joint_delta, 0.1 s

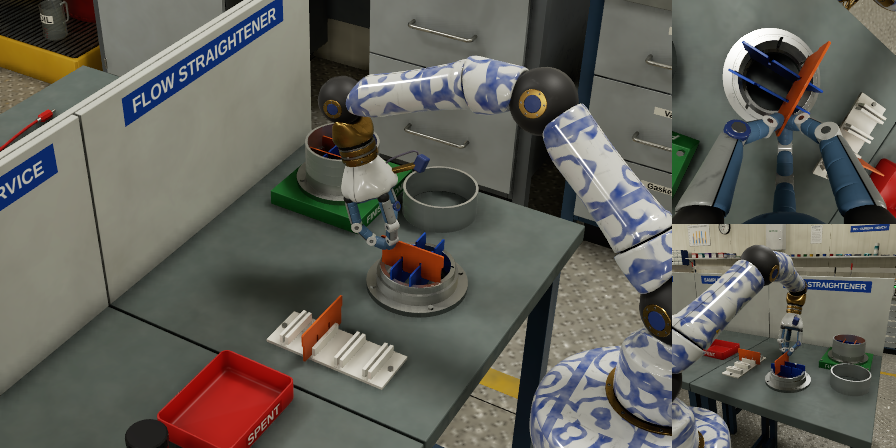R joints 22 48 29 67 -20 91 -84, 547 -56 92, -35 1 -94, 0 100 1, 0, tips 0 -8 146, 4 5 146, -6 5 145. Torso joints 522. Base. Camera -150 1244 1185, 42 -69 -58, -85 -52 0

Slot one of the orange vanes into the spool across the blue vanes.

R501502499508499490501530t500526482i472482474m527483475 B500500500
